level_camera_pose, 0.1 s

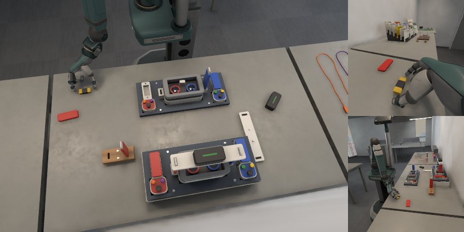R -368 807 471, 13 74 -66, -98 -1 -21, 46, tips 15 4 124, 15 86 125, 6 44 74. Base. Camera 826, 3 92 39, 100 -3 0
R408702368513574434402499479046t500500500i500500500m500500500 B500500500

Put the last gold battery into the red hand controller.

R408703368513574434402499479040t500503500i500494500
